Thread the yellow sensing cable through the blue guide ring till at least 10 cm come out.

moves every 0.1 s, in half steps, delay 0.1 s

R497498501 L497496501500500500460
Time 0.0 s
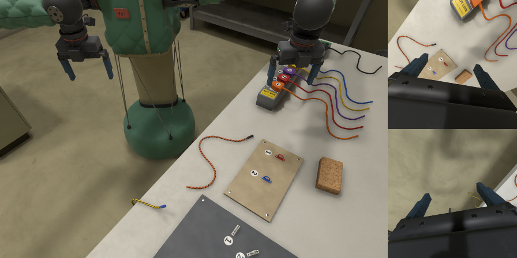C549 R416621409500600500600500502110e294580438 L568623400500600500600500502110e614586517

L492498500500502500460
L485500493500508500460
L469504484500516500460
L452510472500524500460
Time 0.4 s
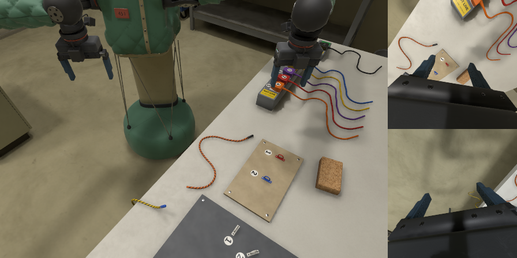C549 R416621409500600500600500502110e294580438 L565624398500600500600500496060e613585514

L439514462500532500466
L431516458500536500500
L430516457498536499500e468478429
R499496504 L428518455498538499500e464478426
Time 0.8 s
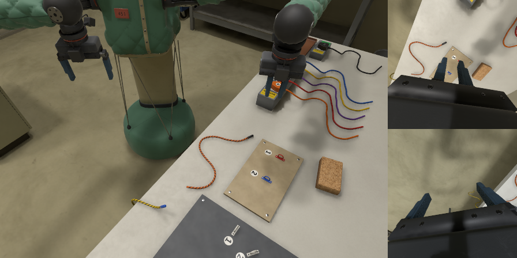C549 R416621409500600500600500502110e294580438 L551628389500600500596500471026e608581502

L430514455498538499500e462484425
L428516457500540500500e459488422
L428518457500540500500e459492424
L428518455500538500500e455492423
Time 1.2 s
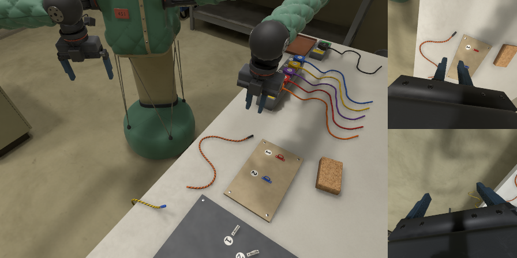C549 R416621409500600500600500502110e294580438 L538632381500600501585500448026e603579492

L428516455497536501500
L428516457497538501500
L431516458500538500500
L430516457500538500500e445500426
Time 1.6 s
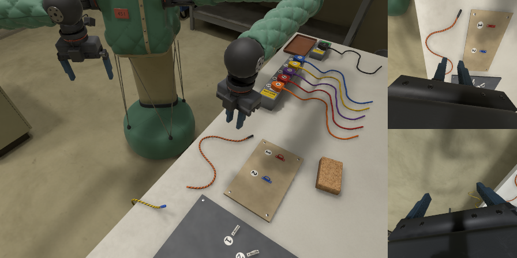C549 R416621409500600500600500502110e294580438 L523636371500600500568500426026e594577478

L428516455498538499500e442502425
L428518455498538499500e439504427
L428518455500538500500
L428518457500538500500
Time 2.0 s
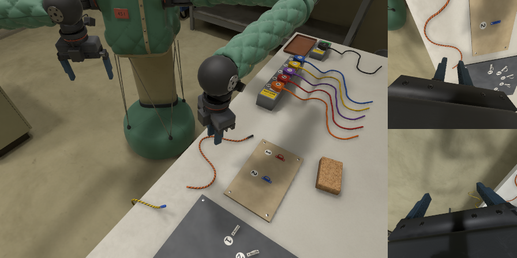C549 R416621409500600500600500502110e294580438 L507641359500600500541500409026e581577462

L428518457500538500500
L428516455497538501500e434516436
L428516455497538501500e430514436
L428516457498538499500e427518438
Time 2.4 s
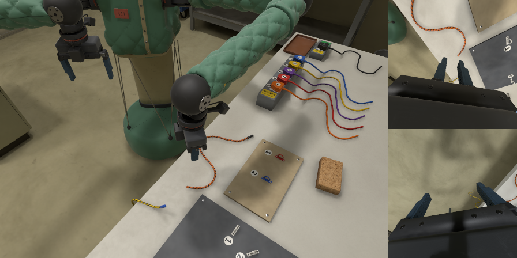C549 R416621409500600500600500502110e294580438 L493645351500600500517500401026e572579453

L430518457500538500500e425524439
L430516455500538500500e420524440
L430518455498538499500e421526444
L428518457498538499500e417528445
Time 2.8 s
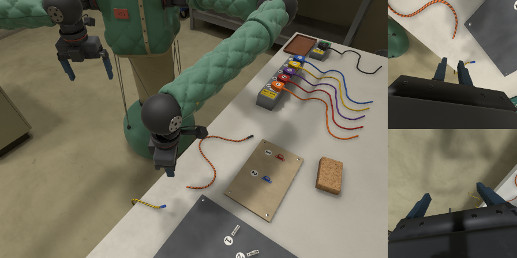C549 R416621409500600500600500502110e294580438 L476650339500600501485501401026e554582439

L433526458498536499500e419534450
L437540460498534499500e419542452
L452556464500528500500e430548462
L472566477499518502500e449552469
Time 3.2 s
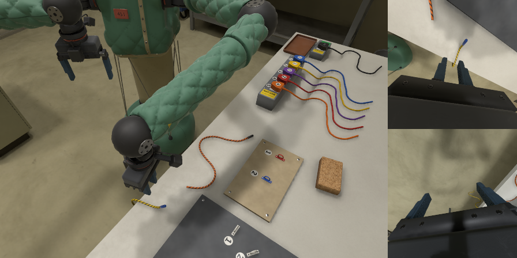C549 R415621409500600500600500502110e294580438 L464657331500600500463501407026e543586432

L489560488497510501500
L499544497
L502520501
hold
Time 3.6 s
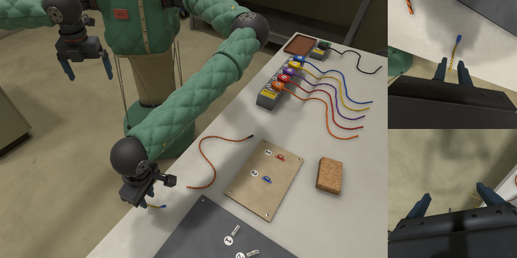C549 R415621409500600500600500502110e294580438 L462669328500600500457500410026e538593429

hold
hold
hold
hold
L503494505
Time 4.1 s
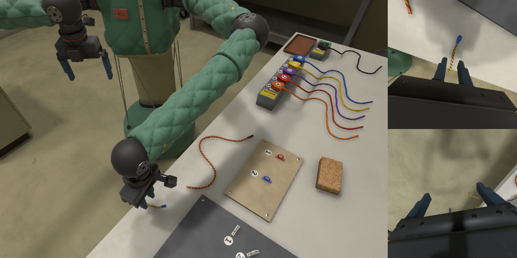C549 R415621409500600500600500502110e294580438 L462670328500600500457500410026e538594429

hold
hold
hold
hold
L499502502
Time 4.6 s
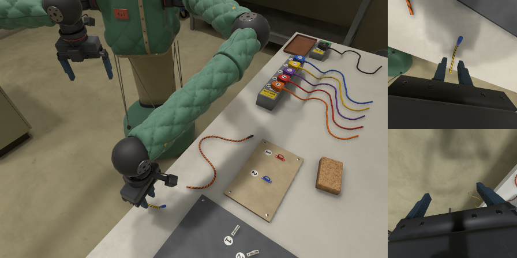C549 R415621409500600500600500502110e294580438 L462669329500600500457500410026e538594429

L497506501500498500500
L497508503
L497506503500496500500
L497508503
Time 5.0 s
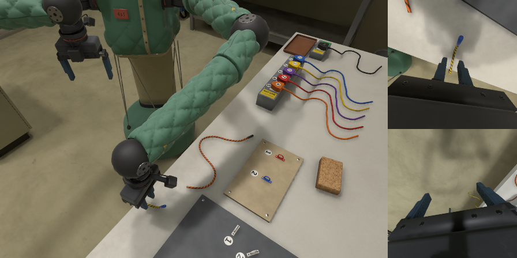C549 R415621409500600500600500502110e294580438 L462671329500600500458500409026e538595429

L497508501500498500500
L497508501
L499506502
L499508502
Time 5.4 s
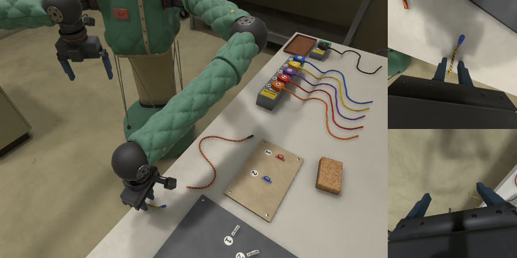C549 R415621409500600500600500502110e294580438 L461674329500600500459500409026e537596429

L501508503
L499508502e481514492
L501508503e480514490
L499508502e478514489
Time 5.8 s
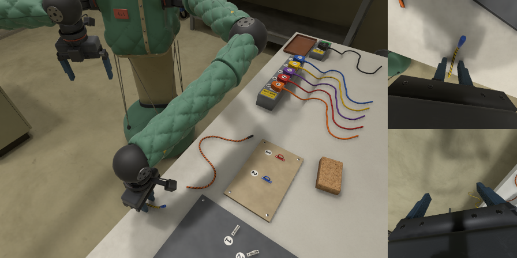C549 R415621409500600500600500502110e294580438 L461676329500600500459500409026e537597429

L501508503e480516490
L501496503e485514493
Le487518494
hold
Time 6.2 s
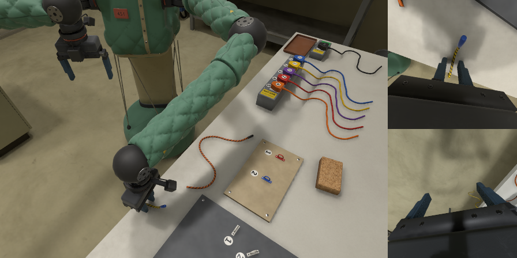C549 R415621409500600500600500502110e294580438 L461676329500600500459500409026e537597428

hold
hold
hold
L499498502500500500474
hold
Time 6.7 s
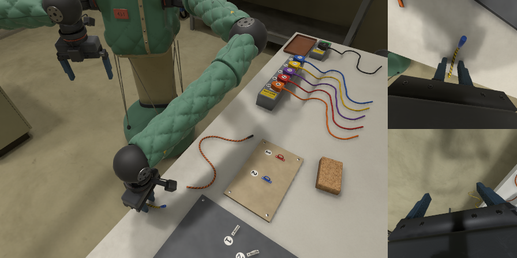C549 R415621409500600500600500502110e294580438 L461676329500600500459500409026e537597429

hold
hold
hold
hold
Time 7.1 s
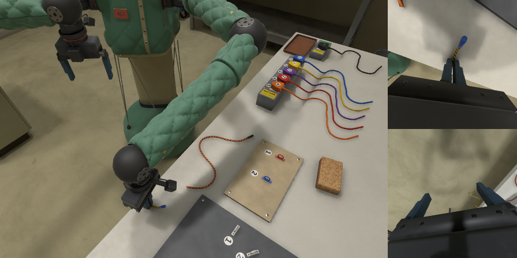C549 R415621409500600500600500502110e294580438 L461676329500600500459500409005e537597428

hold
hold
hold
L499496504500498500500
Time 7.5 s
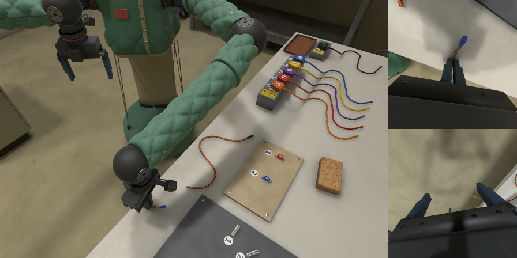C549 R415621409500600500600500502110e294580438 L461676329500600500459500409005e537597428

L491490508500496500500
L479480512500492500500
L462464520500484500500
L446452527500478500500
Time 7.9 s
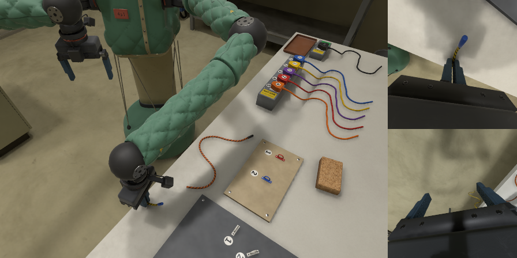C549 R415621409500600500600500502110e294580438 L457673331500600500465500406005e536595428

L439440529500472500500e464476489
L440434530500470500500e460468488
L451422522500468500500e463466491
L462410515500468500500e463468491
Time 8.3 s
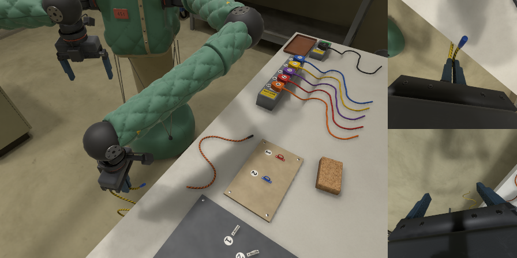C549 R415621409500600500600500502110e294580438 L445662336500600500484500401005e533589428

L480398504500466500500e468466494
L492394498500466500500e470462497
L500388494500466500500e471460499
L500388494500466500500e470460501
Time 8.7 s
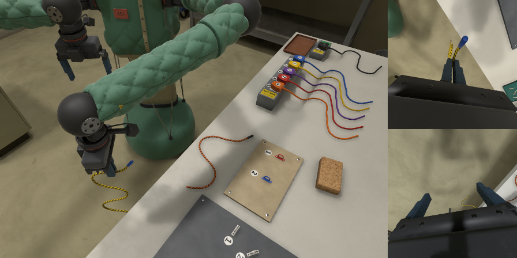C549 R415621409500600500600500502110e294580438 L441640336500600500509500400005e529578428

L502390492500466500500e466462500
L502390492500466500500e463462499
L502390492500466500500e460462500
L502390492500466500500e456464499
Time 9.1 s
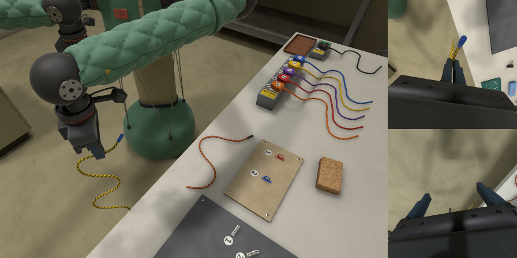C549 R415621409500600500600500502110e294580438 L441617334500600500534500406005e526567430

L503390490500466500500e451466497
L505390491500466500500e450466499
L512408487500466500500e451476497
L528426477500462500500e455486496
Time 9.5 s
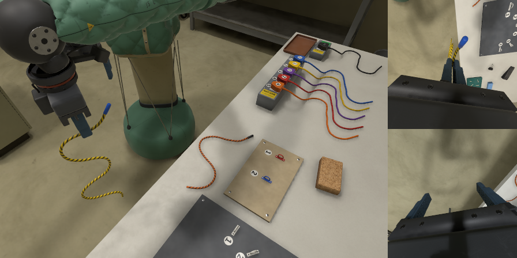C549 R415621409500600500600500502110e294580438 L442594332500600500557500418005e519556432

L546462468500462500500
L561490458498462499500
L576520452498464499500
L583536455498466499500e489536482
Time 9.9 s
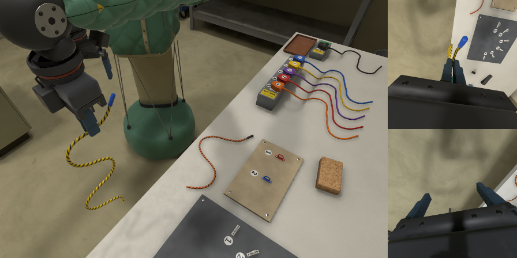C549 R415621409500600500600500502110e294580438 L452588323500600500577500437005e516554433

L588544467500468500500
L587544483500470500500
L589548498498474499500
L589546511498478499500e551532505
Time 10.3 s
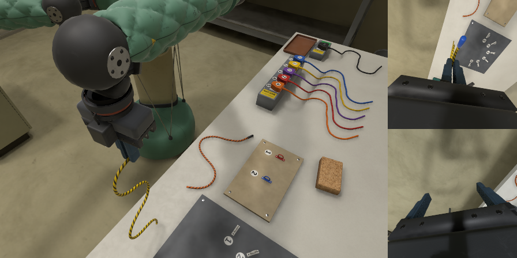C549 R415621409500600500600500502110e294580438 L470598317500600500590500456005e521559432

L589548517500480500500e550528507
L586548519500480500500e550532507
L584548518500480500500e550536509
L584548518500480500500e546536508
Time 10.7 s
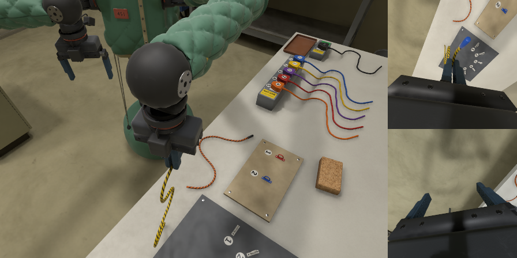C549 R415620409500600500600500502110e294580438 L488609319500600500596500470005e537562436

L584548518502480501500e541534511
L580546519500482500500e539534510
L578546518500482500500e537536509
L578552518500482500500e535538509
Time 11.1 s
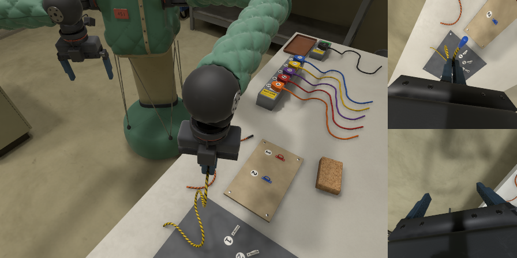C549 R416621409500600500600500502110e294580438 L507620322500600500599500485005e551567442

L572556516500486500500e528538505
L569560515500486500500e524540503
L560560515500488500500e520540502
L557562513500490500500e517544499
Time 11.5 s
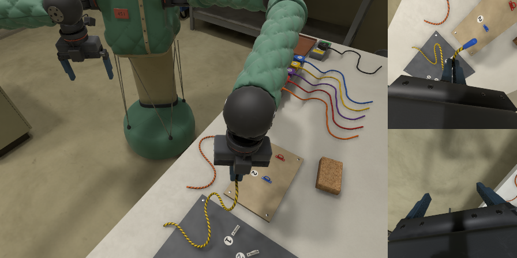C549 R416621409500600500600500502110e294580438 L523634325500600500600500496005e561572447

L555564513500492500500e515546498
L551568512500492500500e511546497
L545568512498494499500e508542494
L537566509499494497500e502542492
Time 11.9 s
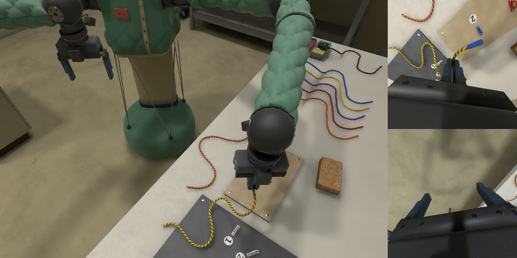C549 R416621409500600500600500502110e294580438 L534649327499600500600501502005e568580450

L529564509e497540489
L519562506500498500500e492542485
L509556505500498500500e487538481
L505548504
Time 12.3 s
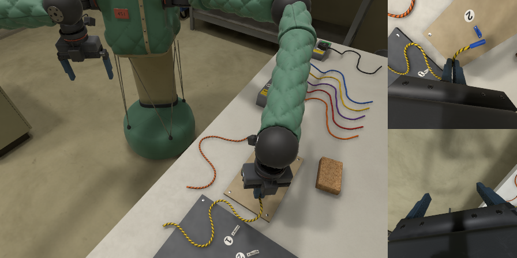C549 R416621409500600500600500502110e294580438 L540663328500600500600500505005e572586451

L501540503
L499526502
L497512503
hold
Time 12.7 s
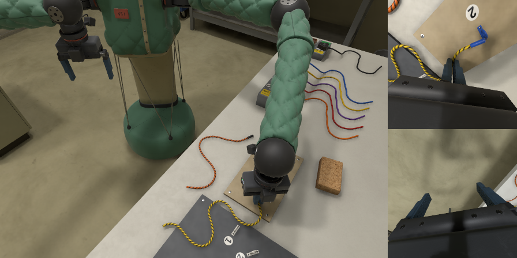C549 R416621409500600500600500502110e294580438 L541672329500600500600500505005e572590450

hold
hold
L499496502
hold
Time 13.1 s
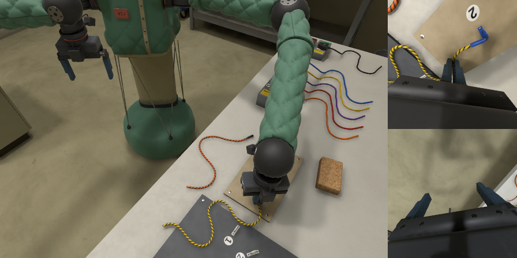C549 R416621409500600500600500502110e294580438 L541672329500600500600500505005e572591450

L496496501
hold
hold
hold
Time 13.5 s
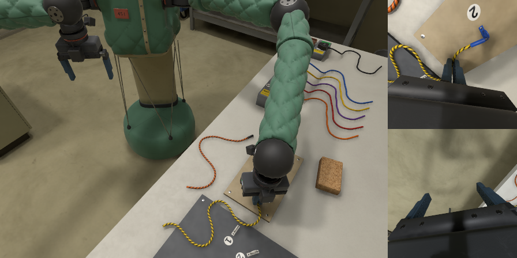C549 R416621409500600500600500502110e294580438 L540672328500600500600500505005e572591450

L499496504496498501500
L499498502490498499500
L502500501482496498500
L502500501477494499500
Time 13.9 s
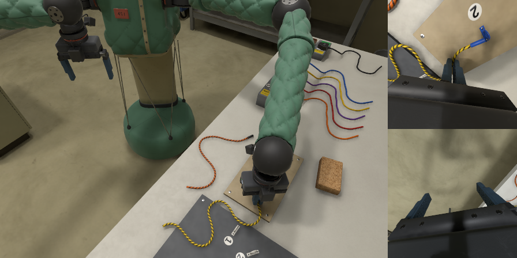C549 R416621409500600500600500502110e294580438 L541672328501600493600500507005e575590453

L502500501480494498500e508502507
L500498500486496498500
L497496501494498500500
R497498501 L497496501
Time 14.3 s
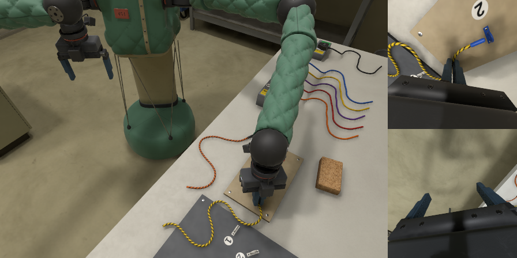C549 R416621409500600500600500502110e294580438 L541673328502598483599500510005e578589456

hold
hold
hold
hold
L504496508503500499500
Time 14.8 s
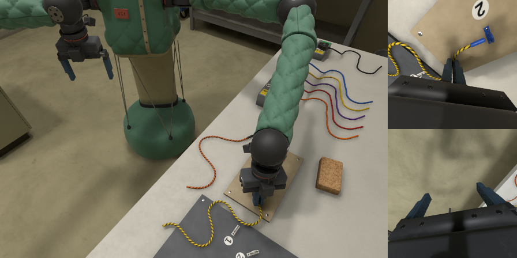C549 R416621409500600500600500502110e294580438 L541673328501598483599500510005e578589456

L508496513
L512496516502500501500
L512496516
L515494519
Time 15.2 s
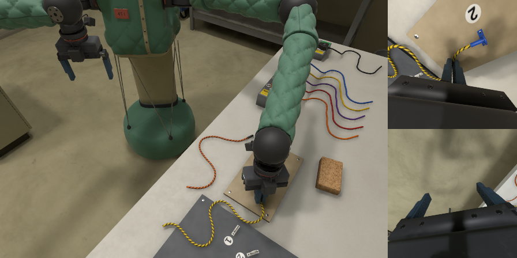C549 R416621409500600500600500502110e294580438 L543673330501599484599500510005e580589458

L516494524
L520494529500498500500
L523494532500496500500
L520494531
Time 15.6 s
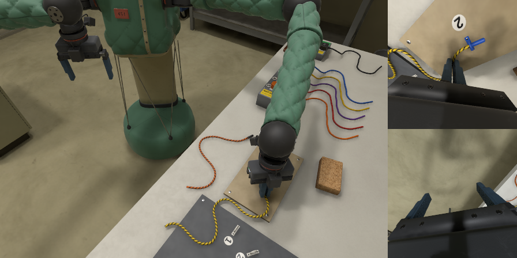C549 R416621409500600500600500502110e294580438 L548673336501599484599500512005e585589464

L516496530501498498500
L510496528e505500506
L509494524500498500500
L503494516
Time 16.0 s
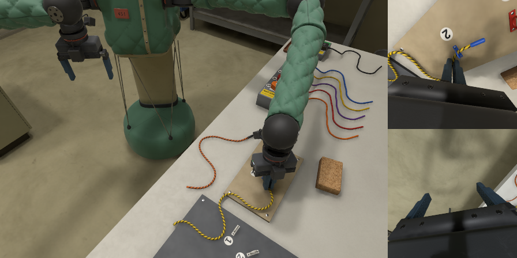C549 R416621409500600500600500502110e294580438 L551672341502599484599500513005e589589467

hold
hold
hold
hold
